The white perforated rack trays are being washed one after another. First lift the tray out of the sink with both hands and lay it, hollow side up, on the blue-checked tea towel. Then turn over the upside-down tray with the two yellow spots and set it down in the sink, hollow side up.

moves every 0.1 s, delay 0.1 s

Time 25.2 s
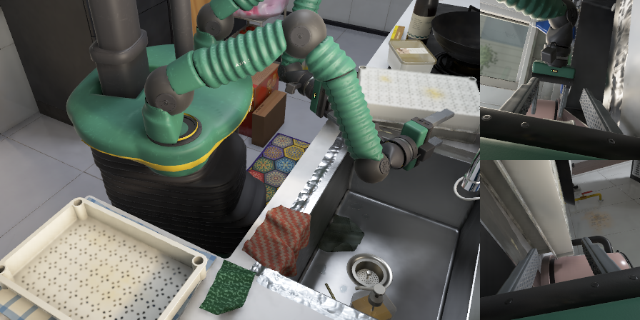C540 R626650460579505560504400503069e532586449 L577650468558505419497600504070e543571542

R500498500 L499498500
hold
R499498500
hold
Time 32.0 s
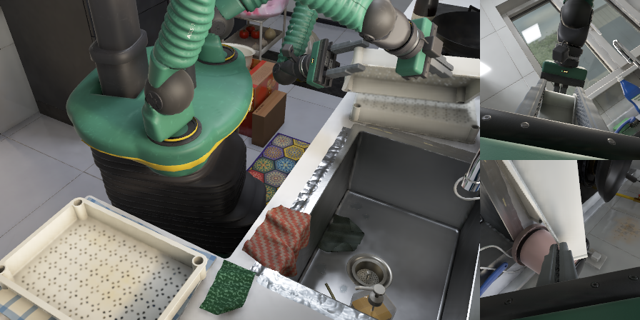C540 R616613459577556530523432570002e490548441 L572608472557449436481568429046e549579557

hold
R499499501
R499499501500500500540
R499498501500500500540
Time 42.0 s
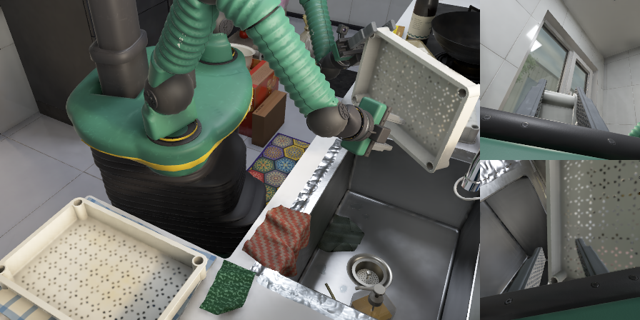C540 R589643442570548553533412535052e490552429 L588601496530426439408494462045e545600592

R501516497514495487500e520536454
R502515497514495487500e519542455
R503512500514494487500
R505509503513494487500
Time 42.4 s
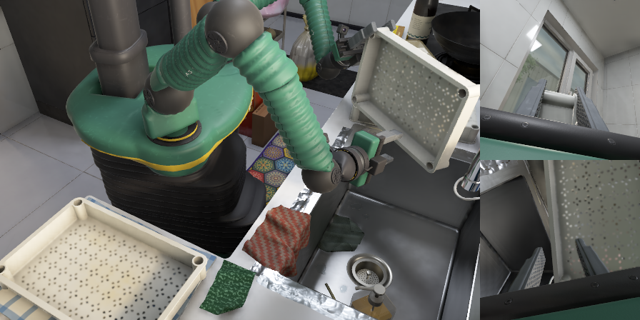C540 R590650440572522565513402518052e499567411 L588601496530426439408494462045e545600592

R509507506513494487500
R511506507512495488500
R514505508509496490500
R519503510506497493500
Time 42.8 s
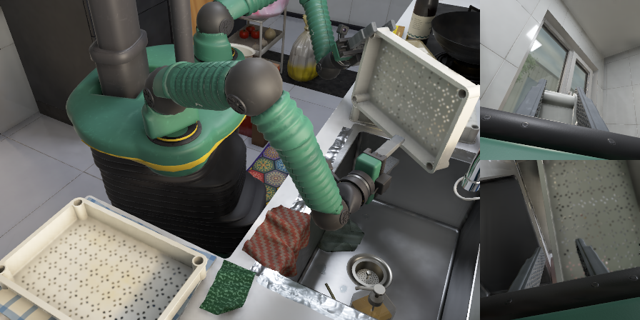C540 R594654443568496573495400500052e507586399 L588601496530426439408494462045e545600592

R524502511503499497500
R526501512501500499500
R520499509
R513499506
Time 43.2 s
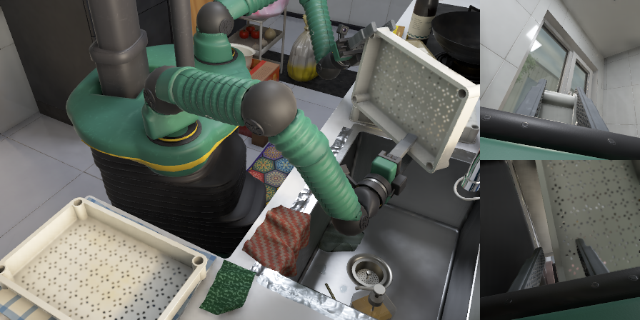C540 R604655447566490575490401495052e514597400 L588601496530426439408494462045e545600592

R506499503
hold
hold
R499499500500501500460
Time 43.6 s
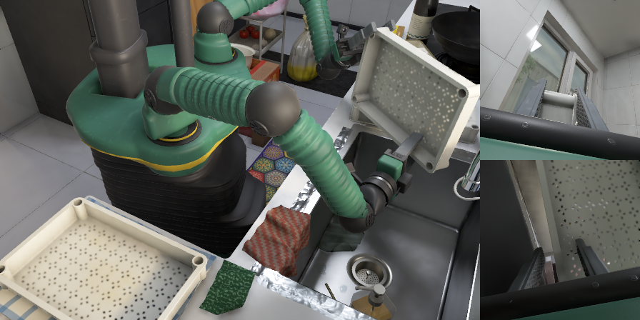C540 R607655448566490574490401496052e516598401 L588601496530426439408494462045e545600592

R499499500500500500460
R500498500500500500460
R500498500500500500468
hold
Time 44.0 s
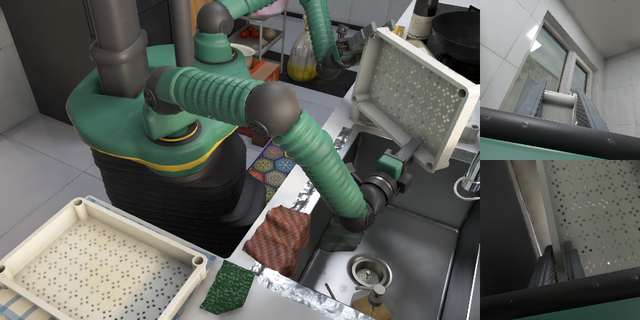C540 R607655448566490574490401496011e516598401 L588601496530426440408494462045e545600592

hold
hold
hold
L499499500500500500500
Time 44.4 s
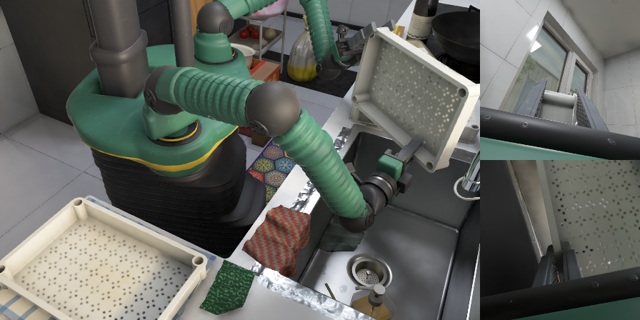C540 R607655448566490574490401496010e516598401 L588601496529426440408494462045e545600592

hold
hold
hold
hold
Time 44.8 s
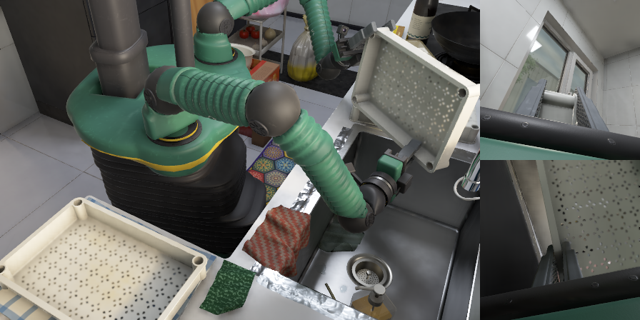C540 R607655448566490574490401496010e516598401 L588601496530426440408494462045e545600592

hold
hold
hold
L499498500500500500525
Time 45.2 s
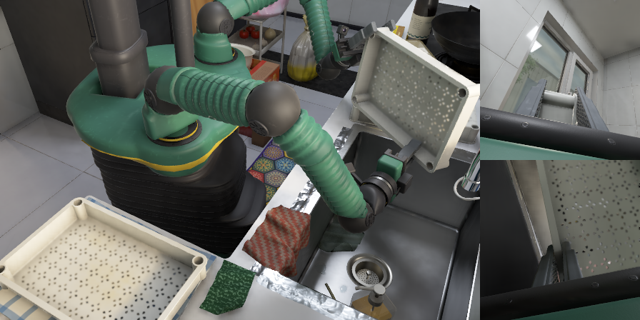C540 R607655448566490574490401496010e516598401 L588601496530426440408494462045e545600592

hold
hold
hold
L498499502
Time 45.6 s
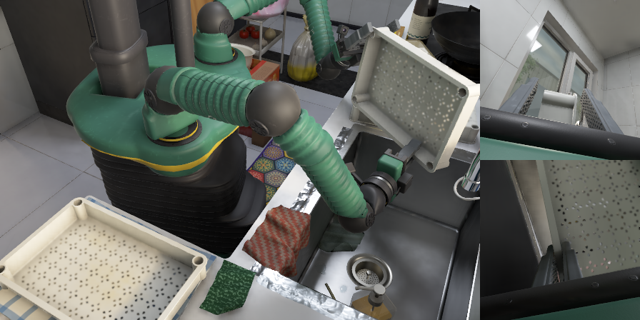C540 R607655448566490574490401496010e516598401 L588601496530426440408494462070e545600592

L495500508503500500500
L491501516506500500500
R498498500499500499500 L486501524510501500500
L483501527514501500500
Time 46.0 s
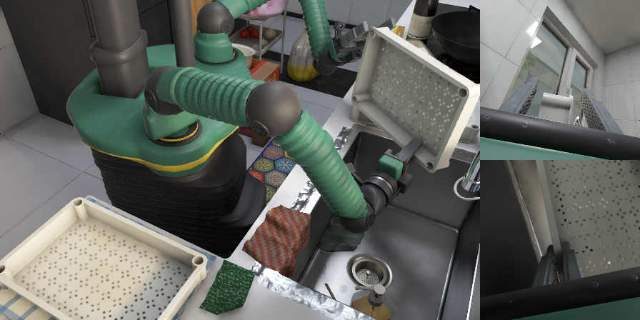C540 R607655448566490574490401496010e516598401 L586602501530430435408496462070e542597595

R498499500498501501500 L481500520516501501500
R497499500497502504500 L482501510518501501500
R495499499495503508500 L485502500519502501500
R493499498495504511500 L489504494519502501480
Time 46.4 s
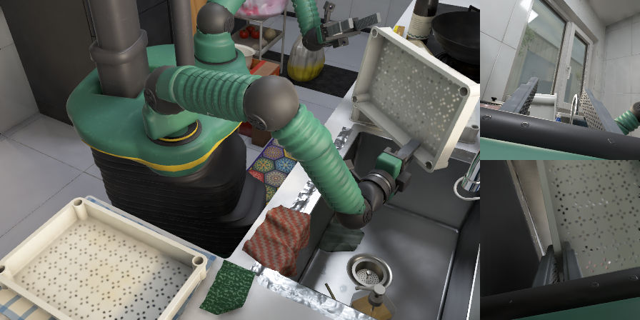C540 R606655448568495573495400498010e515595401 L579603508530449420407503463070e527579599

R491499497494504514500 L495505490519502502500
R490498497493505516500 L500507488519501502500
R490497498493505517500 L504508487519501501500
R490496499494505517500 L506508486519501501500
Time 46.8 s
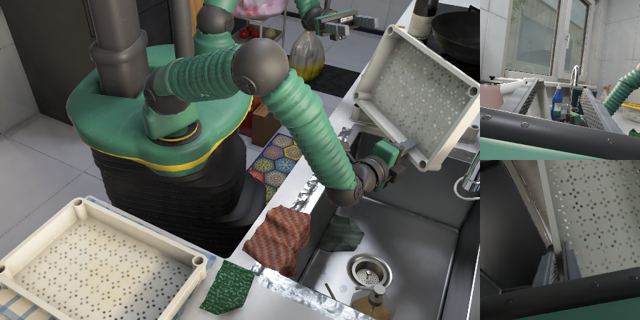C540 R603655447573516566517402506011e510581406 L578606503529474408406511467070e517563591

R490496499494505517500 L507509486520501502500
R490497498495505517500 L507509487520501502500
R490497499495505517500 L506509487520501501500
R491497499496505517500 L506509487520501501500
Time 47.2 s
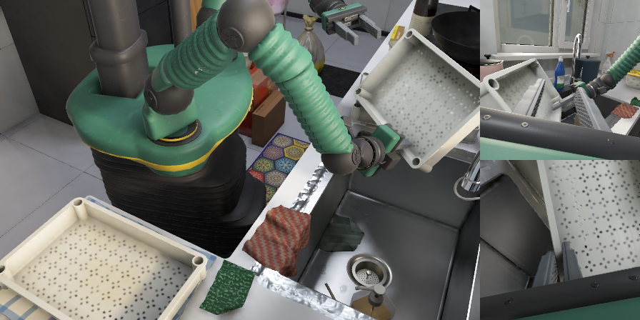C540 R599654446571540558543410509010e504566416 L581611498527502404405517474050e511554578

R490497500496505518500 L506509488519501502500
R490497500497505518500 L507509489519501502500
R491497500497505518500 L506509489520501501500
R491497500498506517500 L505510488520501501500
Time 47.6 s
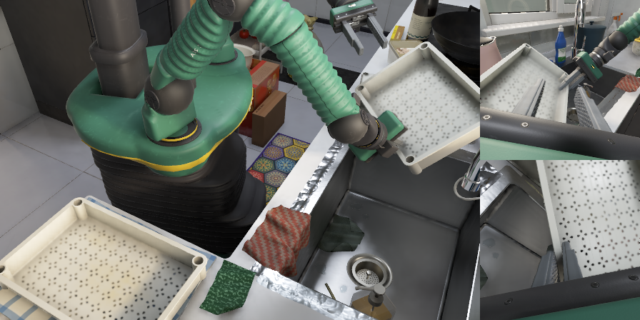C540 R595654446561561550566426509010e500558426 L584615492525530408404521481050e506548567

R491497499499506517500 L504512488519500502500
R491497499499506517500 L503513489519500502500
R491498500500506518500 L502514490520501501500
R491497501500506518500 L502515490520501501500
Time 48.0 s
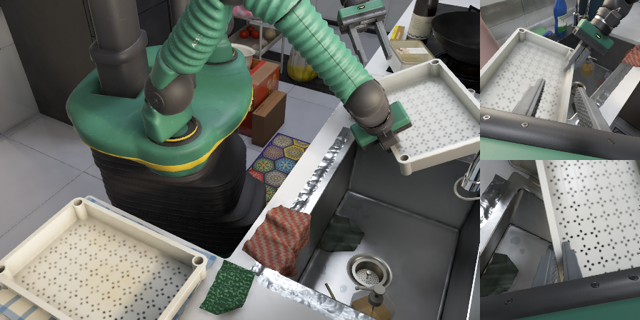C540 R591654445547577543584447505010e499554435 L586621487522555420403523489050e504546560

R491497501501506518500 L502515490520501501500
R491498501501506517500 L501515490519501501500
R492499501502506515500 L501515490519501501500
R494499501502505512500 L501514491520501501500
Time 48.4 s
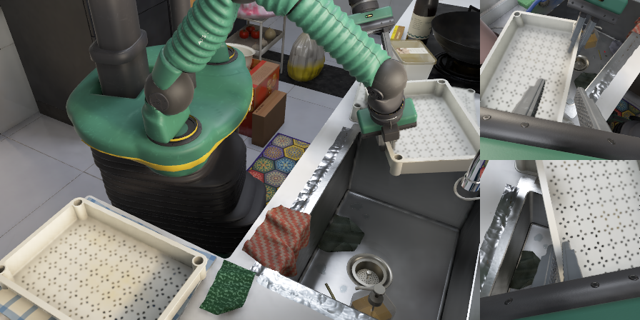C540 R588653445528588539596471496010e503555440 L587629483519576438403523498050e507547555

R496498501502503508500 L501514491520501502500
R497498501501502505500 L501514491520500501500
L501515492519500501500
L501516493517500501500
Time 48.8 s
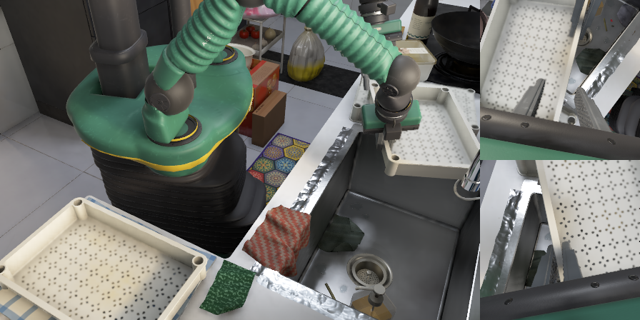C540 R586653445519590539598483491010e506557441 L588635478516591461402520506050e514549548

L501521496512500500500
L500525498508500500500
L499528500
L499527501
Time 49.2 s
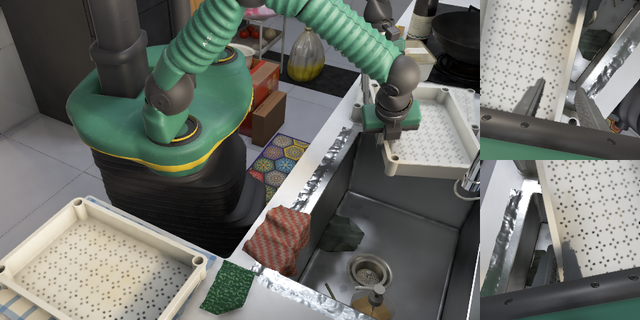C540 R586654445519590539598483491010e506557441 L589645476515596477402517509050e521553540

L499520502
L499512501
hold
L499500501
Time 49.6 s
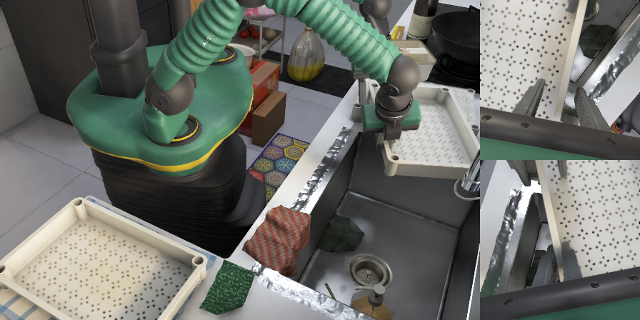C540 R586654445519590539598483491010e506557441 L589654476515596477402517509050e524555539

L499498501500500500460
L499498501500500500460
L499498500500501500460
R499498500 L499499500500500500471
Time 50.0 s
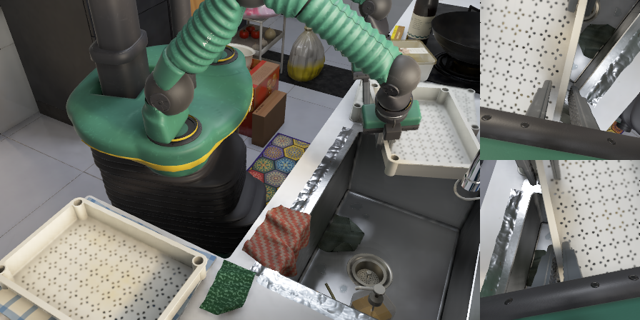C540 R586654445519590539598483491010e506557441 L589654476515596477402517509022e524555539

hold
hold
hold
hold
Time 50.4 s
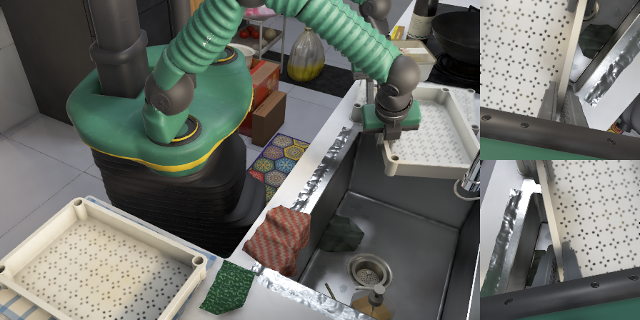C540 R586654445519590539598483491010e506557441 L589654476515596477402517509011e524555538

R496494499 L498494499500501499500
R492489495500502500500 L495490495500503499500
R483485488500505500500 L489486487499506500500
R475485480500508499500 L484486479499509500500
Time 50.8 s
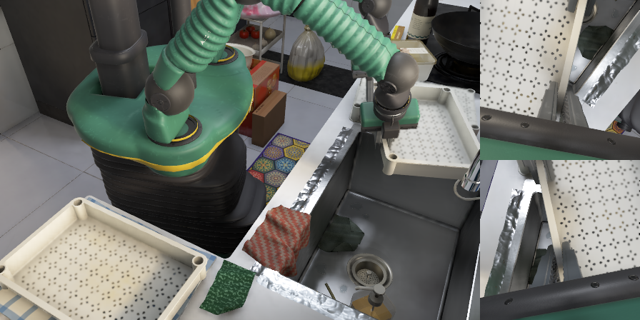C540 R584651444520590539598483488010e504556441 L588651475514596476402518512011e523555538

R467489473499510499500 L479490471499511499500
R461495468499512500500 L475496466499513499500e504504492
R460504467499513500500 L475505464499514499500
R463512469499513501500 L478513465499514500500
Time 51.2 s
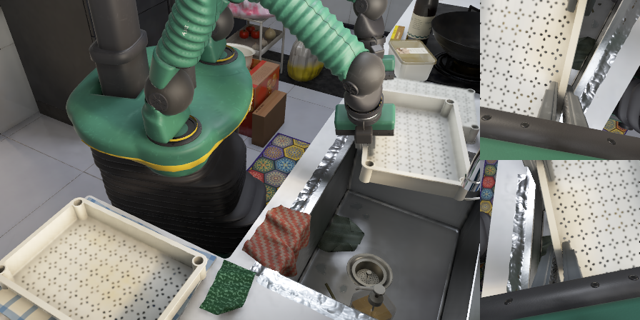C540 R570648432528590534594481472010e492550441 L579649461510596473406518528011e523555536

R471523475500512503500 L484524470499513502500
R481533482501510505500 L492534478500511504500
R493542490503507507500 L502543487502508506500
R503546496503505508500 L510547494503506507500
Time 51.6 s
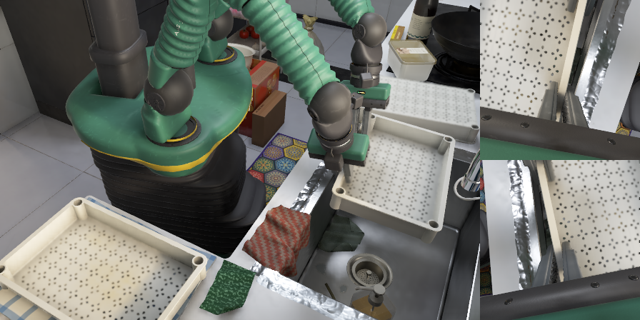C540 R560660422528591530589487456010e489549439 L573661450501596473411513544011e530563529

R512544497503503506500 L517545496502504506500
R518540495501502504500 L521541495501502503500
R522535492500501501500 L524536492500501500500
R525532489499500498500 L526533490499501498500
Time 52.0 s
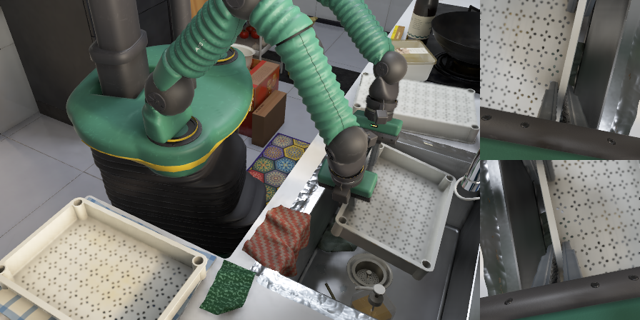C540 R566679419521592533587497451010e505559432 L581680447491597477413504549011e542580521

R524532489498500496500 L525533490498500496500
R520533491497500496500 L521534493498500496500e510534492
R513534495497500495500 L514535496497500495500e509528496
R507535498497499494500 L508536499497500494500e506520498
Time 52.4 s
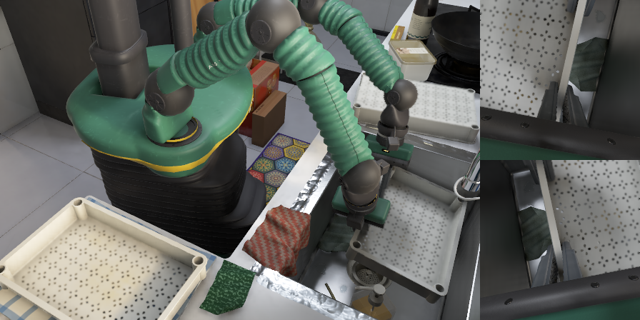C540 R575695415525592531587493451010e515571425 L590695442494597475413507549011e548595515

R503536499497499494500 L504537500497500494500
R501536499497500494500 L503537501497500494500
R501533500497500495500 L502534501497500495500
R501527500497500496500 L502528501498500495500
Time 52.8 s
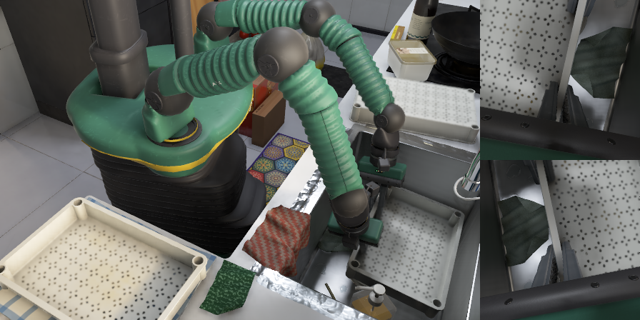C540 R577711414532591527586485452010e519581417 L592712441501596471414515549011e550604514

R500519500498500497500 L502520502498500496500
R500512500498499498500 L501514502
R500506500499499498500 L501507502499500498500
R499503501 L500504502
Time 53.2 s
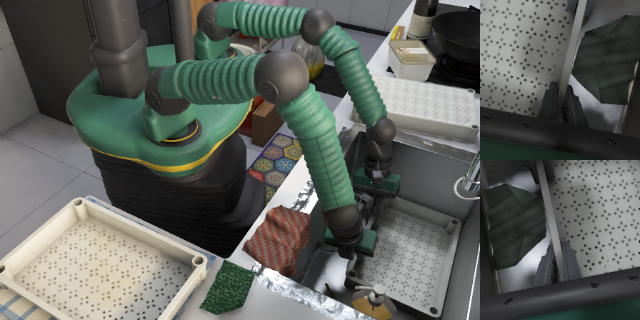C540 R577720414535590525586480452010e519588411 L592721441505595469415520548011e551609513

R499500500 L500501502
hold
hold
R500498500500500500500 L500499501
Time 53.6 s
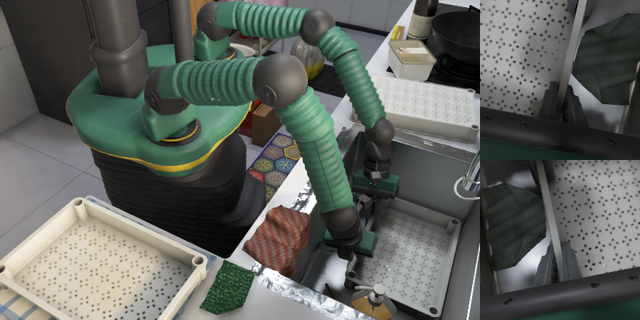C540 R577720414535590525585480452010e519589409 L592721441505595469415521548011e551609513

hold
hold
hold
L499498501
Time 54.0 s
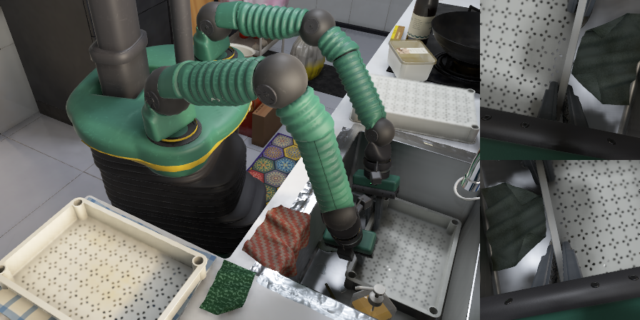C540 R577720414535590525585480452010e519589410 L592721441505595469415521548011e551609513

hold
hold
R499498501
R499499501500500500524 L500499501500500500524
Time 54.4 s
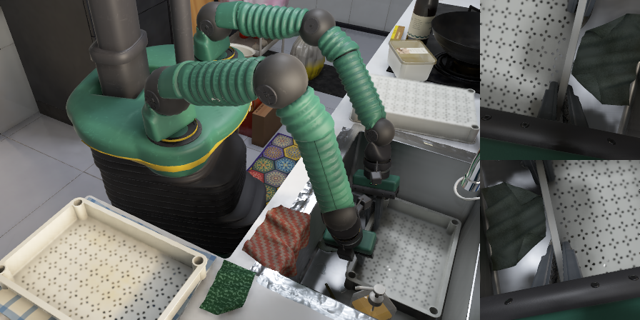C540 R577720414535590525585480452010e519589410 L592721441505595469415520548011e550609513

hold
R500498501
hold
R500497501 L499496501
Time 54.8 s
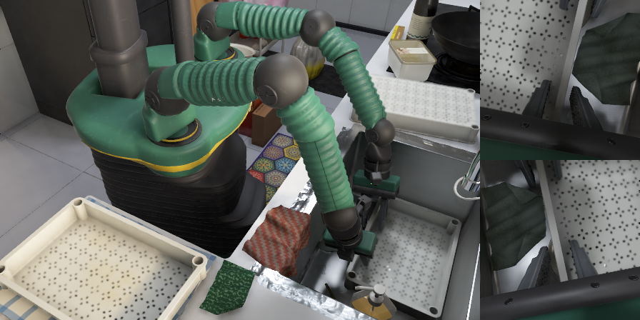C540 R577720414535590525585480452034e519589410 L593721441505595469415520548035e551610513

R499492501 L499491501
R499484501499499499500 L499484502
R499470501 L499471502
R499458501500500500525 L500458501500500500525
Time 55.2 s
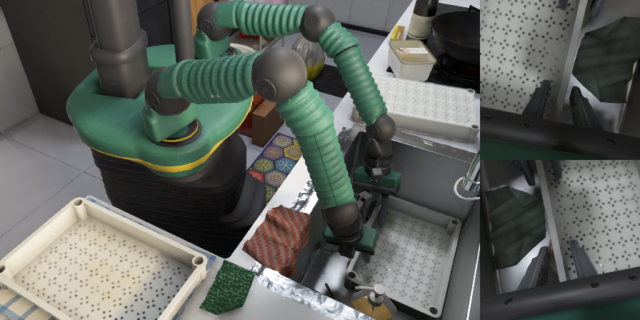C540 R577716414536590525586479453034e518587410 L592717441505595469415520548035e550607513

R499449501 L499449501
R499445501 L499445501500500500500
R499443501 L498443501
R498443501499500499500 L497443501500500499500
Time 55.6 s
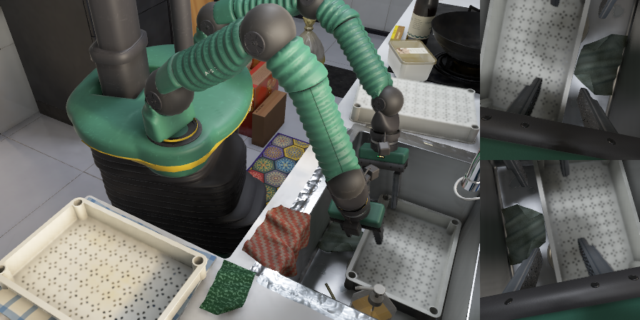C540 R577695414536590525585479452059e513572419 L593696442506595469415521548060e547593516

R495444502498500497500 L496444504498500497500e488467515
R491445503497499495500 L494445507497501495500e485463520
R487445503495499492500 L492445511495501492500e478458522
R484445503494500489500 L490445512494500489500e471456524
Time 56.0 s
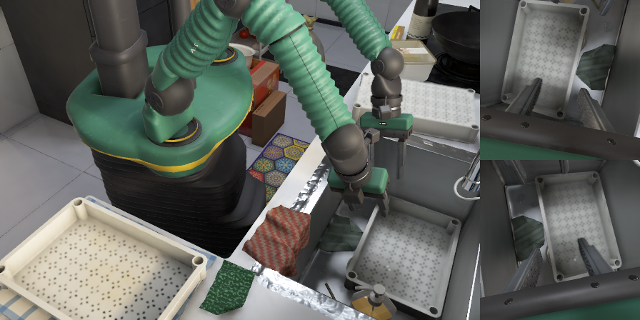C540 R575672414541589521584472453059e501558429 L591672443512593466416528547060e541577522

R482445503494500488500 L488445513493500488500
R483446503494500488500 L488446514493500488500
R484450503494500489500 L490451513494500489500
R486457503495499491500 L491458511495500491500
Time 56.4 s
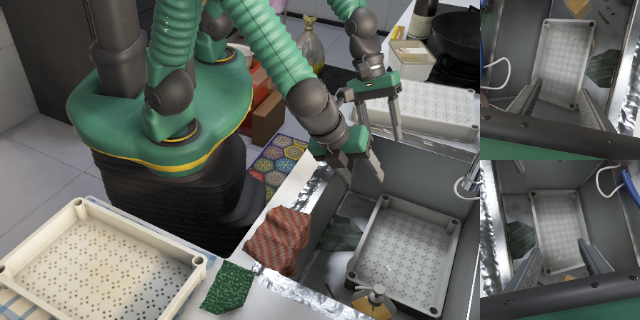C540 R567649415557581513577453456059e481546441 L586650449528585456423547543060e526558533

R490469502496499494500 L494469508496500494500
R494480501497500496500 L496480505498501496500
R498491501499500498500 L499491503
L499497501500500500500
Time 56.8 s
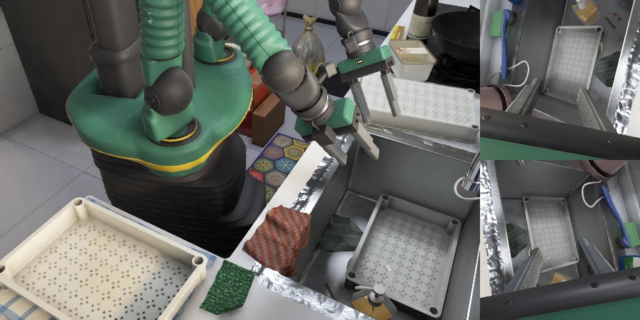C540 R563637416564577509573444460059e468543449 L584638452535581452428556541060e515550539

hold
hold
hold
R499498501
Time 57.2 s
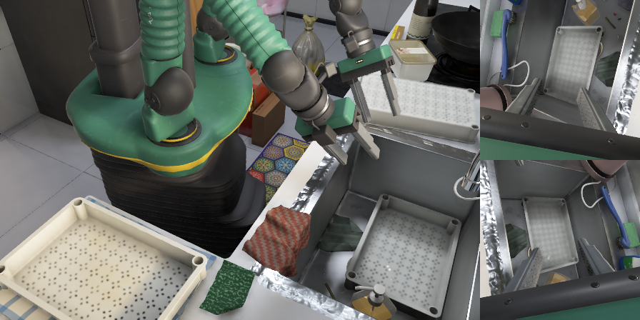C540 R564638416564577509573444460059e467543449 L584638452535581453428556541060e514550539

hold
hold
R499499502
hold
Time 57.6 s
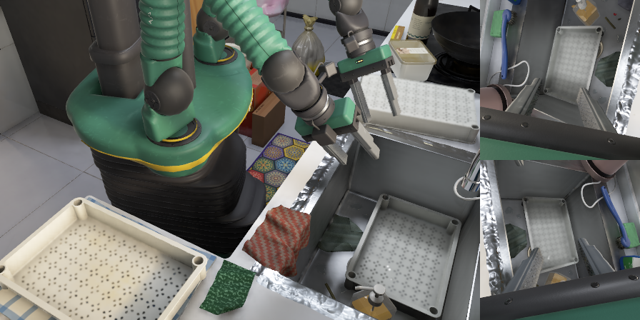C540 R564637416564577509573444460059e467543449 L584638452535581453428556541060e514550539

hold
hold
hold
hold
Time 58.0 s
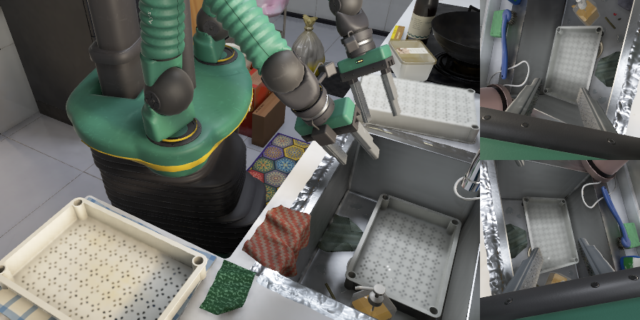C540 R564638416564577509573444460059e467543449 L584638452535581453428556541060e514550539

hold
hold
hold
hold
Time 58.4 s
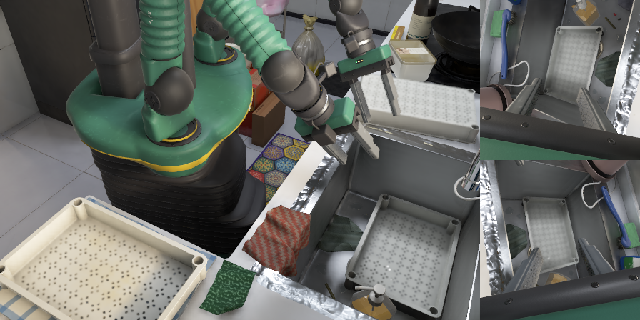C540 R564638416564577509573444460059e467543449 L584638452535581453428556541060e514550539

hold
hold
hold
hold
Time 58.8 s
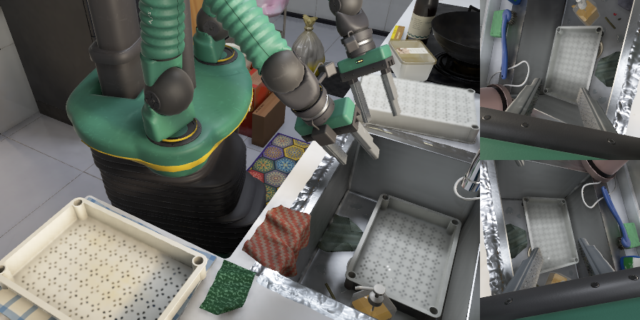C540 R564638416564577509573444460059e467543449 L584638452535581453428556541060e514550539

done
